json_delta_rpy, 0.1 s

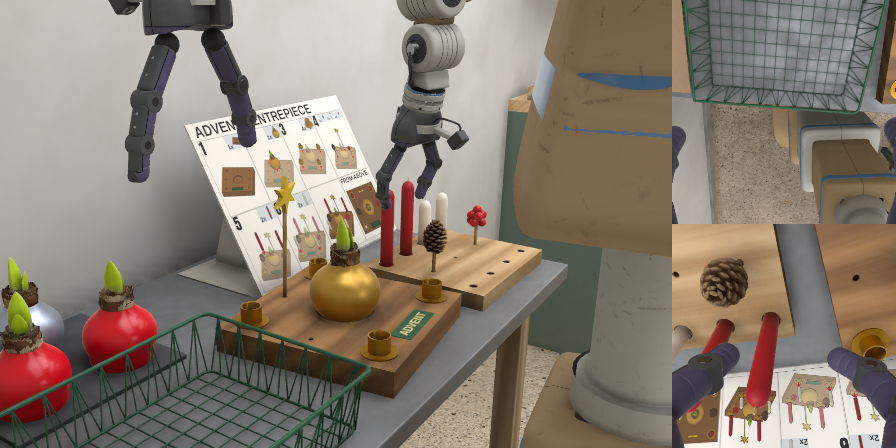R 384 -341 163, 21 -12 -97, 36 93 -3, 58, tips 0 -38 146, 0 37 147. L 372 171 337, 0 0 -100, 0 -100 0, 126, tips 0 75 146, 0 -74 147. Base. Camera -11 650 464, 44 -84 -31, -89 -46 0

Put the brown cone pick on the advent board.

{"right": {"position": {"x": -7.9, "y": -9.0, "z": -4.5}, "rotation": {"roll": 0.2, "pitch": -0.7, "yaw": -3.9}}}
